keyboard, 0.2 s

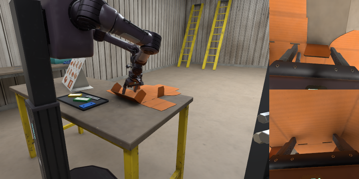R -47 363 1175, -29 90 32, -74 0 -67, 107. L 3 334 1281, 0 100 0, 74 0 68, 94. Base. Camera 1181, -1 28 96, 100 2 0

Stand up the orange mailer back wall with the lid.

L> a5 r7 s4
